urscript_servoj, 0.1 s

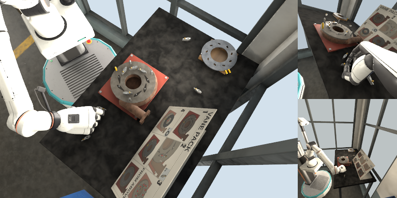R joints 20 33 93 24 80 -122, 613 -32 -3, -16 18 -97, 52 85 7, 0, tips 25 49 153, 26 78 156, 9 62 94, -14 58 84, -30 58 76. Torso joints 437. Base. Camera 940 62 881, -27 17 -95, 54 84 0
servoj([0.3559, 0.5686, 1.6254, 0.4262, 1.3951, -2.1255])
rq_move(255)
set_thumb([0.025, 0.049, 0.153])
set_index([0.026, 0.078, 0.156])
set_middle([0.009, 0.062, 0.094])
set_ring([-0.014, 0.058, 0.084])
set_little([-0.030, 0.058, 0.076])
set_torso([0.437])
set_base([0.000, 0.000, 0.0000])

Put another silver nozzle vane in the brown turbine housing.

servoj([0.3566, 0.5599, 1.6244, 0.4209, 1.4070, -2.1243])
set_thumb([0.025, 0.053, 0.152])
set_index([0.027, 0.073, 0.154])
set_middle([0.009, 0.062, 0.091])
set_ring([-0.014, 0.058, 0.081])
set_little([-0.030, 0.059, 0.074])
set_base([0.000, 0.000, 0.0001])
